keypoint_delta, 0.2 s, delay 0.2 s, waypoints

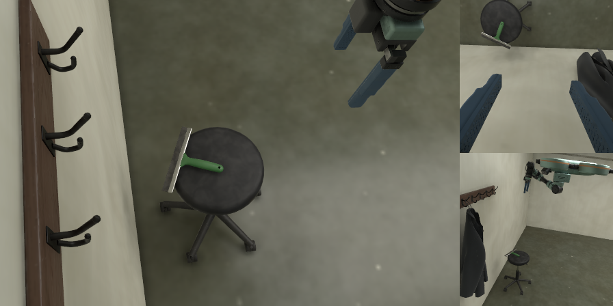R 192 526 369, -11 99 1, 13 3 -99, 80. Camera 2102, 5 91 42, 100 -6 0

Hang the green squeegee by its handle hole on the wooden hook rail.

R463572538482494505466498503
